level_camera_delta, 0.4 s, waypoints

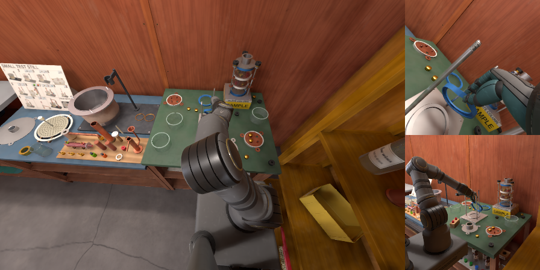R 57 526 510, -3 94 34, -6 -34 94, 0, tips 14 30 106, 18 43 106, 2 42 107. Base. Camera 667, 0 84 54, 100 0 0

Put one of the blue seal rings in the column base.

R499514501t499510497i499495499m501495498 B500500500
